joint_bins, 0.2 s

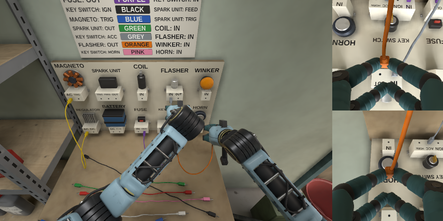R joints 16 31 -27 122 8 -74 -54, 555 -182 1032, 78 4 -62, -5 100 0, 4, tips 18 -7 130, 19 13 132, -19 4 129, -19 -5 130. L joints 36 -12 -43 91 -24 -86 -46, 594 -40 1098, 82 4 -56, -5 100 0, 4, tips 18 6 130, 19 -14 131, -19 -5 129, -19 4 129. Torso joints 792. Base. Head 0 41. Camera 138 -1 1501, 75 0 -66, 0 -100 0

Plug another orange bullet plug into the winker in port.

138 143 137 123 177 141 95 0 128 128 128 128 128 128 128 128 128 128 128 128 144 129 127 108 140 138 132 0 128 128 128 128 128 128 128 128 128 128 128 128 128 128 128 128 128 128
